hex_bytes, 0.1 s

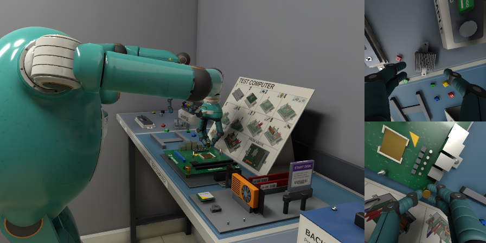R 108 332 1088, -1 100 0, -77 0 64, 5, tips 0 -12 145, 12 11 147, -12 9 146. L 1 285 1455, -1 100 1, 100 1 2, 75, tips 0 47 145, 12 -46 146, -12 -46 147. Base. Camera 1223, 0 23 97, 100 -2 0

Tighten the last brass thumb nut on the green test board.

8008008008078079E7FFF800800800800800800800800800800800800800800800660800800800800800800800800800800800800
